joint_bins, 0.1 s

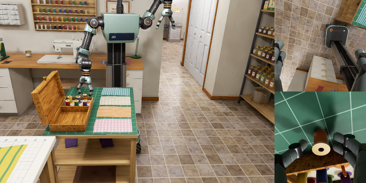R joints 4 21 99 15 -92 -57, 483 -373 899, 19 -11 -97, 50 87 0, 47, tips 0 -33 146, 12 31 147, -12 32 147. L joints 19 147 126 -32 79 -71, 314 326 1371, 0 0 -100, 0 -100 0, 126, tips 0 75 145, 12 -74 147, -12 -74 147. Torso joints 829. Base. Camera 2010 -467 1582, -87 29 -40, 30 95 3

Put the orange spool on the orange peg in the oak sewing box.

128 128 128 128 128 128 74 128 129 128 128 127 128 128 127 128 128 128 128 128 128 128 255 128 128 128 128 128 128 128 128 128 128 128 128 128
